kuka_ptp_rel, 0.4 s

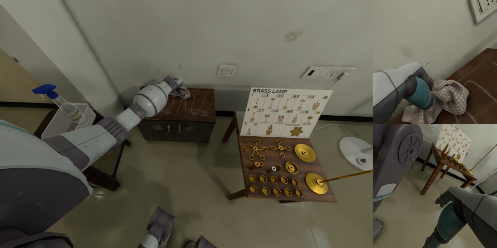R joints -32 17 3 116 -9 -12 26, 107 -303 341, 1 0 -100, 100 0 1, 119, tips 21 -14 152, 30 130 154, 6 130 155. L joints 61 28 -18 62 6 -39 36, 898 479 430, 19 8 -98, -92 -35 -20, 0, tips 21 -47 154, 30 -64 155, 6 -61 152. Torso joints 280. Base. Head 30 58. Camera 237 34 1214, 46 26 -85, 50 -87 0

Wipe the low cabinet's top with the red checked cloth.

L: PTP_REL {A1 5.03, A2 -5.68, A3 -2.92, A4 -4.88, A5 -1.20, A6 1.19, A7 -2.71}
